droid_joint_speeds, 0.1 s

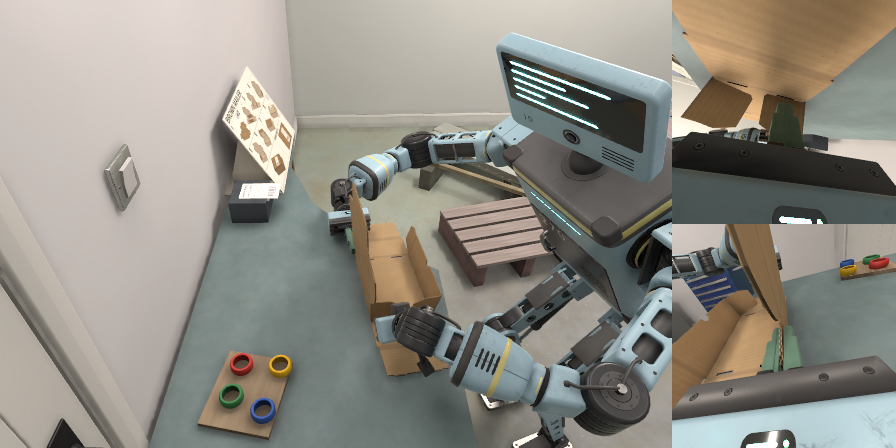R joints 89 55 -63 83 -24 55 -89, 589 -204 49, 17 98 -12, 98 -17 -3, 2. L joints 110 30 -73 78 -67 69 -55, 595 46 43, -8 -70 -71, 99 -11 -1, 0. Torso joints 306. Base. Camera 906 652 864, -23 -74 -63, -95 31 -2

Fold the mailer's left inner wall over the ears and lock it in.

[-0.04, -0.05, 0.03, -0.10, 0.09, 0.07, 0.01, 0.97, -0.04, 0.48, 0.17, 0.23, 0.22, 0.35, -0.29, 1.00, 0.000, 0.000, 0.000, 0.00]
